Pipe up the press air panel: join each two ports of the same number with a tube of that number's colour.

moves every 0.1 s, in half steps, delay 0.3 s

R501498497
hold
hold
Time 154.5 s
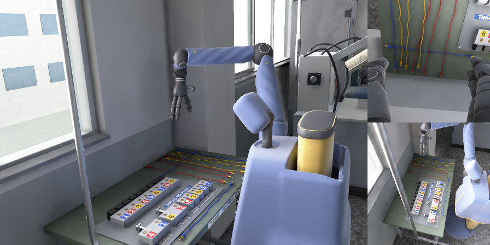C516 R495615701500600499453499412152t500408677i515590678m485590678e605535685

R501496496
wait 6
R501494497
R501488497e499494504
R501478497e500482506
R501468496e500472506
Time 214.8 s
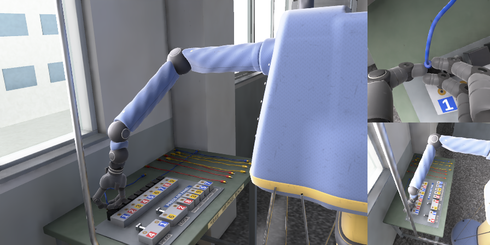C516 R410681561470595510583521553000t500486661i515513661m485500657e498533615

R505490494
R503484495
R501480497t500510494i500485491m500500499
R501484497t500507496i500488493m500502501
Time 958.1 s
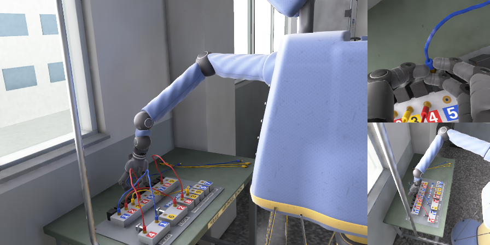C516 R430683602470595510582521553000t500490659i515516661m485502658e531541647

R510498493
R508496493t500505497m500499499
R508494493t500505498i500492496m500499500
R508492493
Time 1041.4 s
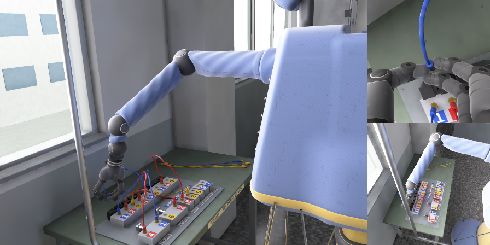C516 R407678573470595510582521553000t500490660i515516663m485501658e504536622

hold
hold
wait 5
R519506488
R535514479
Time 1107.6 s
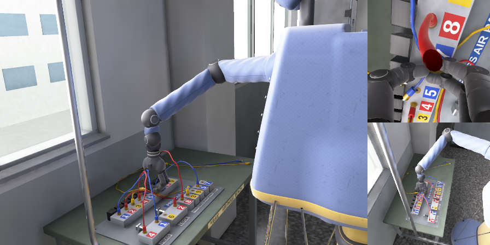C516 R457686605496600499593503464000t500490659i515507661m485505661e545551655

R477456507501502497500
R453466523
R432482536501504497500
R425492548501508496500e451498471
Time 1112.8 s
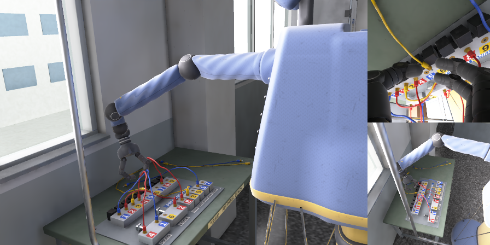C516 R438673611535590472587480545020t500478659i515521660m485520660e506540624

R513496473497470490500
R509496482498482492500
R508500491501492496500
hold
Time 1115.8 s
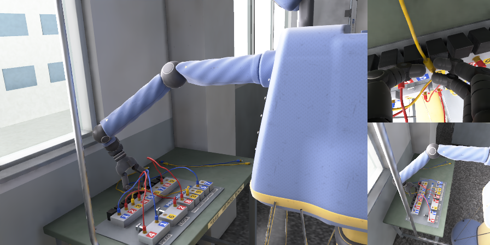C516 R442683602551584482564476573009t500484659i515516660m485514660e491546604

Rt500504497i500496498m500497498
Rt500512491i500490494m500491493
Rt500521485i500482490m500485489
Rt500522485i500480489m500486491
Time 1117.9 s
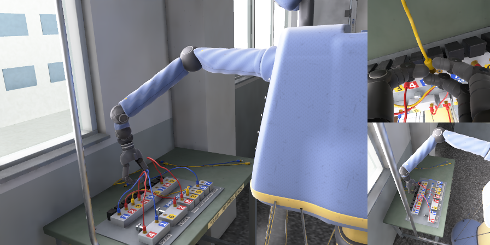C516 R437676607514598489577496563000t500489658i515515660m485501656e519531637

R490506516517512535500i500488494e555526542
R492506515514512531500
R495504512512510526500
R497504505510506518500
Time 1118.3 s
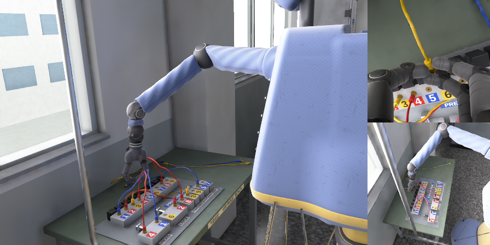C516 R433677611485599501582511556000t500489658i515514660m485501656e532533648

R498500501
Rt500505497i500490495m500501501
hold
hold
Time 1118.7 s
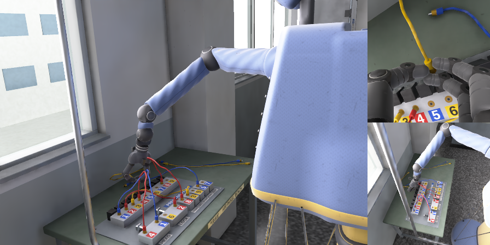C516 R431678614470595510583521552000t500489658i515514660m485501656e537535651

hold
hold
R499498498
hold
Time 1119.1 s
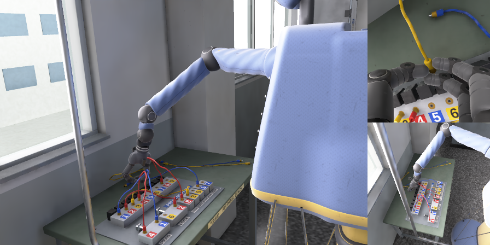C516 R431678614470595510583521552000t500489659i515514660m485502657e537535651

hold
hold
R514514491
R525530486
R523524487
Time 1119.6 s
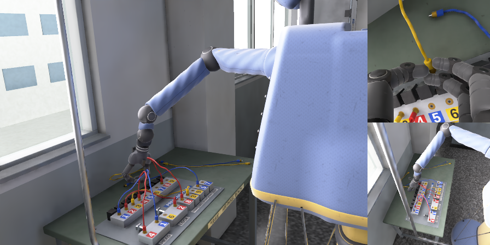C516 R431678614470595510583521553000t500489659i515514660m485502657e537535651

R514508490
R508500493
R506498494
R506498494
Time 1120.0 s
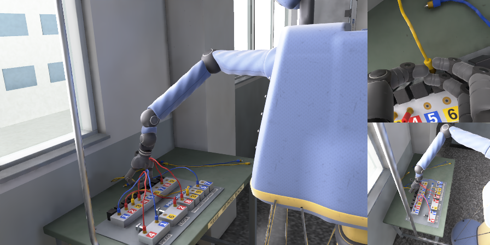C516 R435683612470595510583521553000t500489659i515514660m485502657e538538652

R508498493
R510498493t500507496i500489494
R512498492t500508495i500488493m500499499
R512496492t500509494
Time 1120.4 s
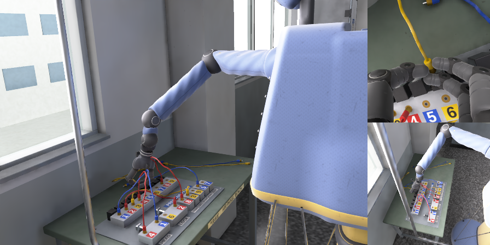C516 R436683611470595510583521553000t500489659i515514660m485502657e539538652

R512492490
R510492493
R508492493
R506494494
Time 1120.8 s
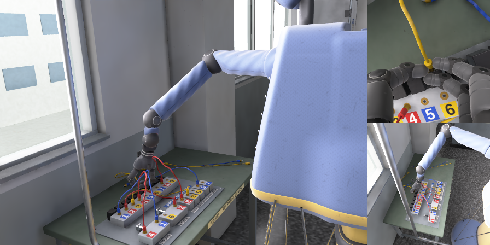C516 R438683611470595510582521553000t500488660i515514660m485502656e540538653

R506496494
hold
hold
hold
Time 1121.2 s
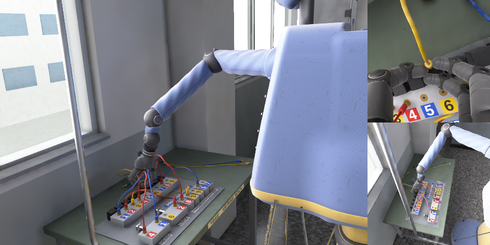C516 R439682610470595510582521553000t500487660i515515661m485502656e540538653

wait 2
Rt500512491i500486492m500497498
Rt500519486i500480488m500492495
Rt500521484i500478487m500490494
Rt500523483i500476486m500490493
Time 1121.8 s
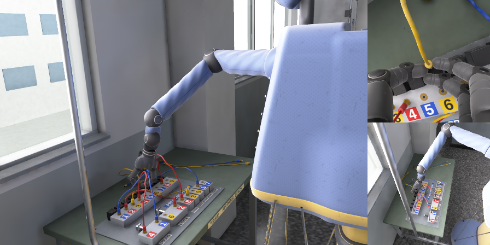C516 R439682610470595510582521553000t500487660i515515661m485500656e540538653

hold
Rm500490493
Rt500523483
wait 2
R503496497
R503492497
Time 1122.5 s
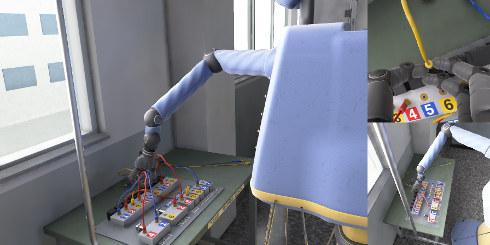C516 R439682610470595510582521553000t500488660i515515661m485499656e540538653

R503486495
R505480494502502499500t500524483i500474485m500490493
R508482493504514501500
R512486490509526501500
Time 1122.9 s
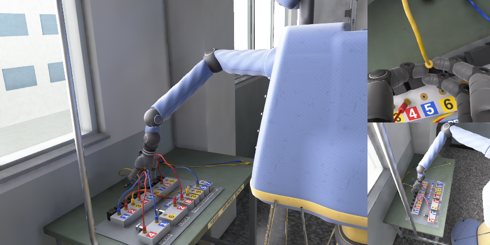C516 R439681610470595510582521553000t500488660i515515661m485499656e541537653

R512488490511532503500t500522484e462498478
R510488491513534502500t500522483
R510488491515536500500t500523482i500473484m500489492
R512490490515536500500
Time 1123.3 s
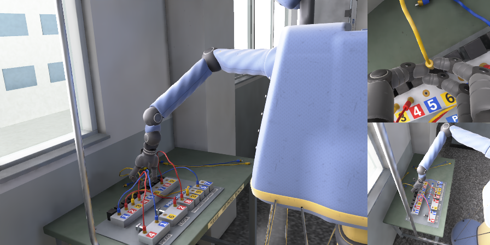C516 R441678609471594520590520539000t500489660i515516662m485499657e537536651

R512490490513532500500
R510490493510526499500
R505492496508514498500
R501496497
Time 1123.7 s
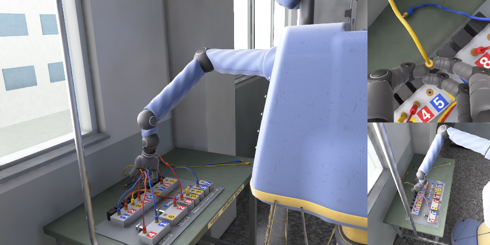C516 R444676608477591535597518517000t500489660i515516662m485499657e526536644

R501498497502502499500t500521485i500475486m500491494
Rt500517487i500478487m500493495
Rt500514490i500480489m500496497
Rt500512492i500483491m500498498
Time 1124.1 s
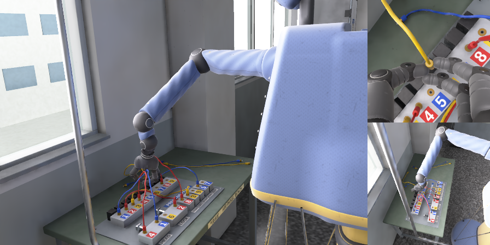C516 R444675608480590539598517511000t500489660i515516662m485499657e523536641

R503498495
R513502488506500500500
R524508478510500499500
R528512470512500498500t500513491i500482490m500496497
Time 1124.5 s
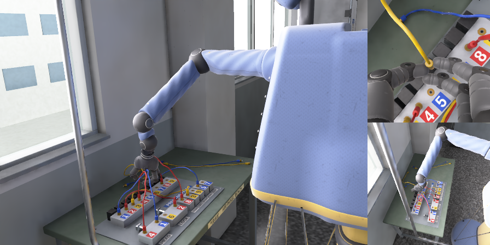C516 R444676608480590539598517511000t500489661i515515662m485500657e523536640

R529514472515502500500t500512492i500483491m500497498
R519516481
R508518491504500499500t500513491i500482490
Rt500512492i500483491
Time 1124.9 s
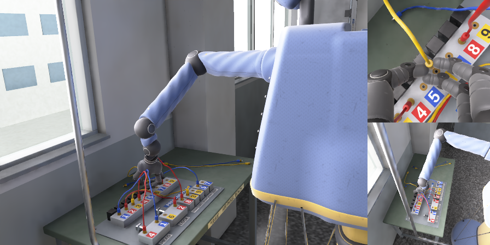C516 R450678603480586547598516512000t500489661i515515662m485500657e516539635

hold
R501496497
hold
hold
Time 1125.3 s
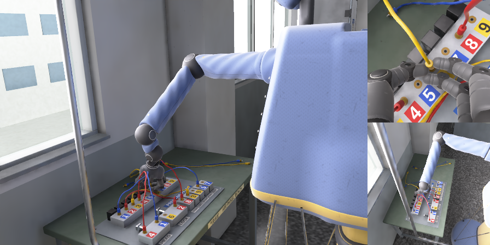C516 R451681602481585548598515512000t500489661i515515662m485500657e515541633

R499498498
R499498498497502499500
R499498498
R499500498e499500498
R501502497
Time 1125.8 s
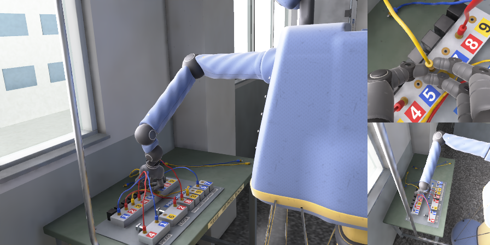C516 R451681602481586547598515511000t500489661i515515662m485500657e515541634

R501502497
R503504497
R501502496t500514491i500481490m500496497
R501502497t500516489i500479488m500494496
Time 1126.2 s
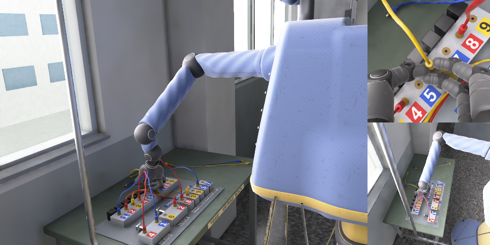C516 R451682602482586547598515511000t500489660i515515662m485500657e515541633

R503502497t500518487i500478487m500492495
R503504497t500520485i500476485m500491493
Rt500522483i500474484m500489492
Rt500523483
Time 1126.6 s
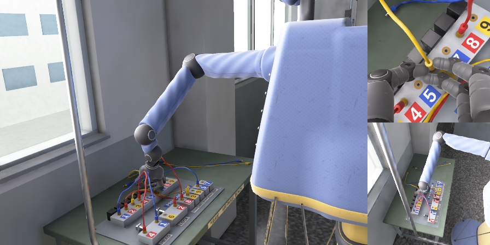C516 R451682602481586547598515511000t500489660i515515662m485499657e515541633

Rm500489492
Ri500473483
hold
hold
R505504494
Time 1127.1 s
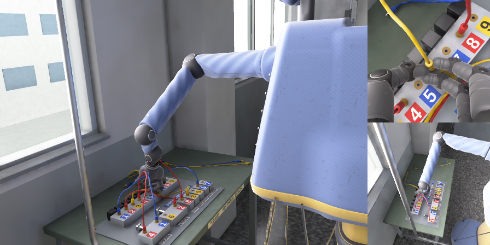C516 R451682602481586547598515511000t500489660i515515662m485499657e515541633

R506502492499500498500
R506502492497500497500
R508504491
R507504489497500497500
R507504489
R507506489497500499500
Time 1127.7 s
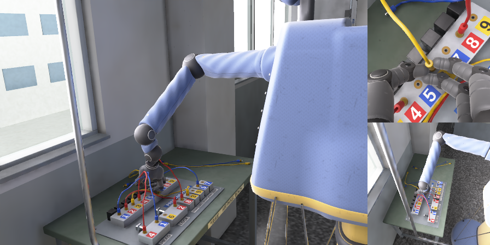C516 R451682602482587546598514511000t500489660i515515662m485499657e515541634

hold
hold
hold
hold
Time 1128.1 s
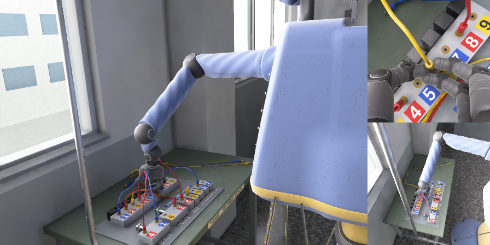C516 R451682602483587545598514511000t500489660i515515662m485499657e515541634

hold
hold
hold
hold
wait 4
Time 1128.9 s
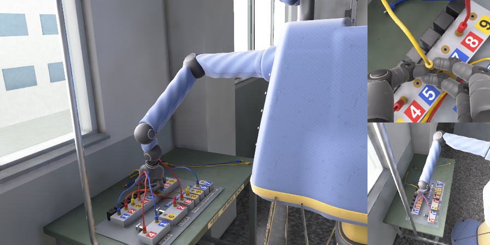C516 R451682602483587545598514511000t500489660i515515662m485499657e515541634

hold
hold
hold
R503504497
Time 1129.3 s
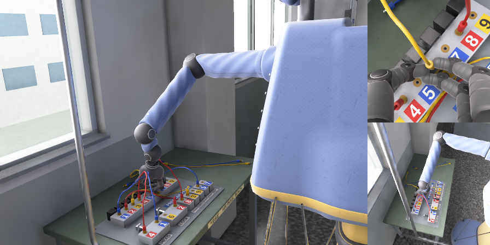C516 R451682601483588545598514511000t500489660i515515662m485498657e515541634

R503500497
R503498497
R502496499
R500494500
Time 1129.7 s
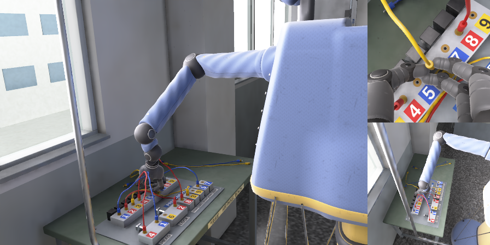C516 R452682601483588545598513511000t500490660i515515662m485498657e516541634

R498492501t500518488i500475484m500491494
R496494501t500515490i500477486m500494495
R497496503t500512493i500480488m500496497
Rt500509495i500482490m500498499
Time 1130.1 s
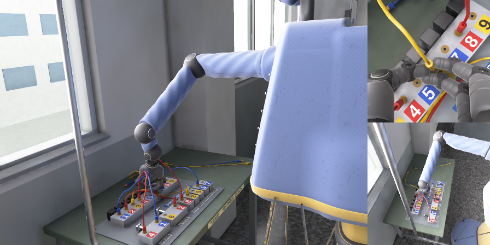C516 R451682602483588545598513511000t500490659i515515662m485498657e516541635

hold
hold
hold
hold
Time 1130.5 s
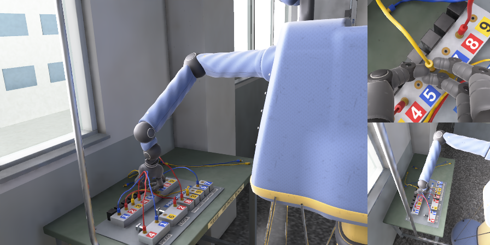C516 R451682602483588545599513511000t500490660i515515662m485499657e516541635

R499482498500498500500
R494470502498496501500t500508496i500484491m500500499
R480472510492484502500t500507497i500485492
R467482521485470505500t500506497i500485491m500501500
R458488528480462504500
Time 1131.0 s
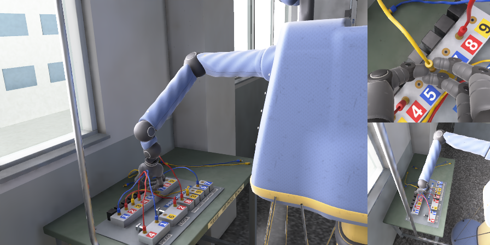C516 R450679603482588544598514512000t500489660i515515662m485499657e518538636

R454490529480460504500t500507496i500484490m500499499e575490554
R450494528482460502500t500508495i500483490m500498499e559494540
R448498529483464499500t500509495e542504529
R454500527485472498500t500510494i500482489m500497498e524506518
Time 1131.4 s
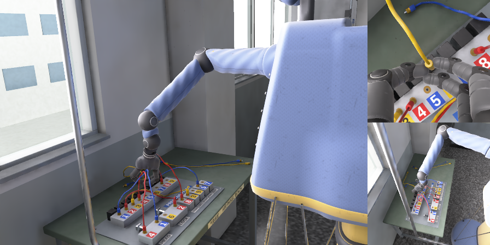C516 R441677608472592527592518535000t500489660i515515662m485500657e531535647

R469504520489480497500t500511494i500481489m500496498
R484502509496488499500
Rt500509495i500483489m500498498
Rt500506497i500486492m500501500
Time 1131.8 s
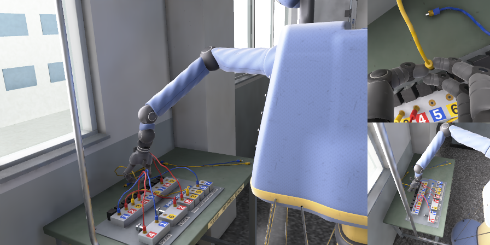C516 R431678614470595511583520552000t500489660i515515662m485500657e536535651

Rt500505498i500487493
hold
hold
R512506492
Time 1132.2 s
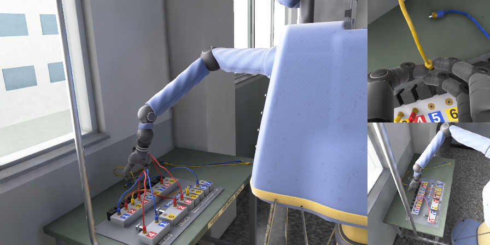C516 R431678614470595510582521553000t500489660i515515662m485501657e537535651

R525512486
R528512483497502499500
R523510487
R516508491500500500500
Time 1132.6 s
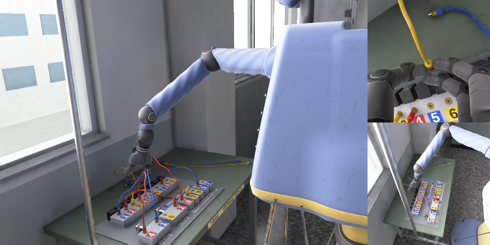C516 R433680613470595510582520553000t500489660i515515662m485501658e538536652

R512504492
R510500491
R508498493
R506498494
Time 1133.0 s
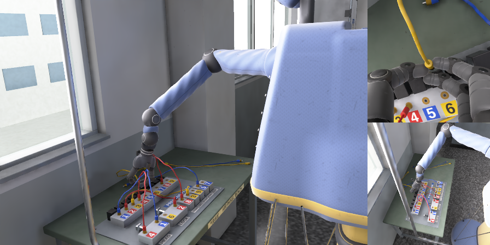C516 R437682611470595510583521553000t500489660i515515662m485501658e539538652

R506498494
R508498493
R508496493t500507496i500486492
R506496494t500508495i500485491m500499499
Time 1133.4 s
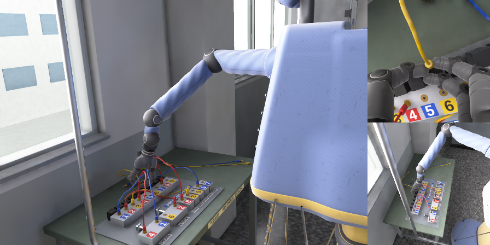C516 R439682610470595510583521553000t500488661i515515662m485501658e540538653

R506498494t500510494m500498499
Rt500509495m500499500
Rt500510494m500498499
Rt500511493i500484491
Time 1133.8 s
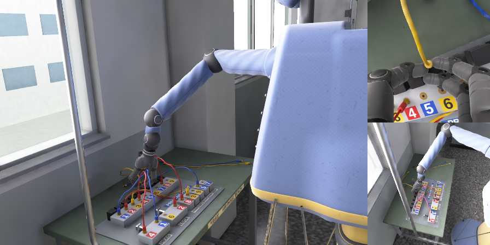C516 R440682609470595510583521553000t500488661i515515662m485501657e540538653

Rt500513492i500483490m500497498
hold
hold
hold
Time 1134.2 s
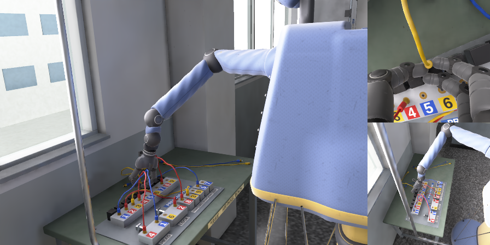C516 R440682609470595510583521553000t500488661i515515662m485500658e541538653

hold
hold
Rt500515490i500481489m500495497
Rt500522483i500476484m500490492
Rt500525481i500474482m500488491
hold
Ri500473482
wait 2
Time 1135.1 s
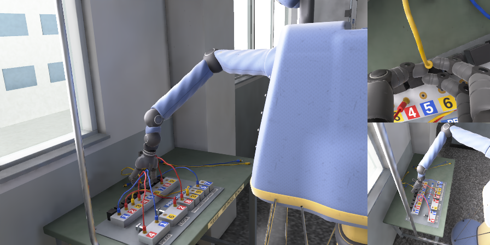C516 R440682609470595510583521553000t500488661i515515662m485499657e541538653

R503494497
R503492497
R503486495
R503480495500502500500
R505480494504514501500
R508484491509526501500
